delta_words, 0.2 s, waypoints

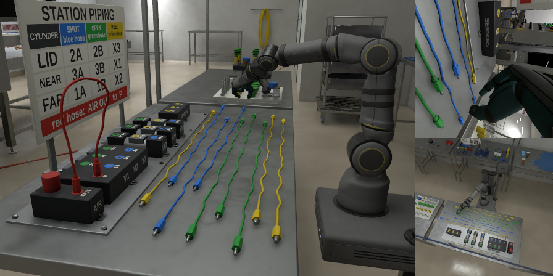R 130 263 1277, 22 72 66, -96 5 27, 12, tips 13 22 104, 12 57 105, 5 37 62. Base. Camera 357, 0 31 95, 100 0 0

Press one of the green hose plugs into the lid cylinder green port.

R left 2 down 46 near 2 tipaway 0 open 1t500499500i501501501m500500500 B500499500
